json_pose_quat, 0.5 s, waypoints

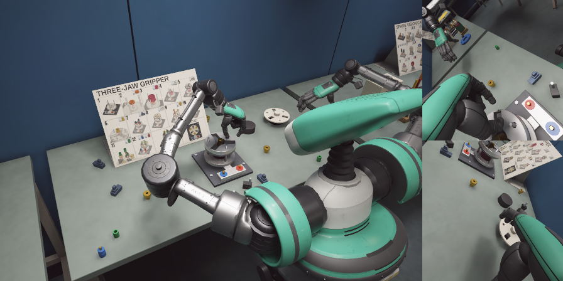R 519 -399 113, -1 0 -100, 38 92 0, 96, tips 15 -35 109, 21 128 109, 4 128 110, -13 129 106, -30 124 85. L 490 53 160, 0 0 -100, 21 98 0, 15, tips 15 -26 125, 15 -68 125, 6 -43 74, -10 -40 66, -21 -39 59. Base. Camera -258 560 840, 69 -38 -62, -47 -88 2
{"right": {"position": [0.519, -0.399, 0.113], "rotation": [0.002, -0.194, -0.981, 0.002], "gripper": 0.096, "thumb": [0.015, -0.035, 0.109], "index": [0.021, 0.128, 0.109], "middle": [0.004, 0.128, 0.110], "ring": [-0.013, 0.129, 0.106], "little": [-0.030, 0.124, 0.085]}, "left": {"position": [0.490, 0.053, 0.160], "rotation": [0.002, 0.104, 0.995, 0.002], "gripper": 0.015, "thumb": [0.015, -0.026, 0.125], "index": [0.015, -0.068, 0.125], "middle": [0.006, -0.043, 0.074], "ring": [-0.010, -0.040, 0.066], "little": [-0.021, -0.039, 0.059]}, "base": [0.000, 0.000, 0.000]}

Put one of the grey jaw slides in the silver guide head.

{"right": {"thumb": [0.015, -0.035, 0.108], "middle": [0.004, 0.129, 0.110], "ring": [-0.013, 0.129, 0.107]}, "left": {"position": [0.428, 0.020, 0.131], "rotation": [0.001, 0.419, 0.908, 0.003], "gripper": 0.014, "thumb": [0.015, -0.026, 0.124], "middle": [0.006, -0.043, 0.075]}}
